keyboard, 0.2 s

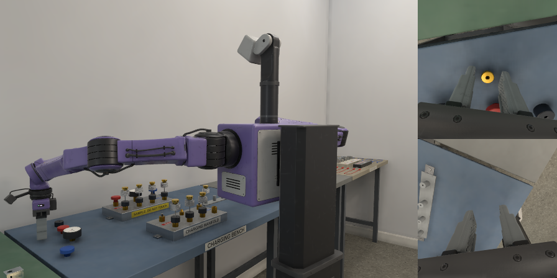R 273 224 1524, 0 100 0, 99 0 -16, 38. L -560 384 1016, 0 100 0, -48 0 87, 38. Base. Camera 405, 0 6 100, 100 0 0

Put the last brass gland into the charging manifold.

L> a1 s1
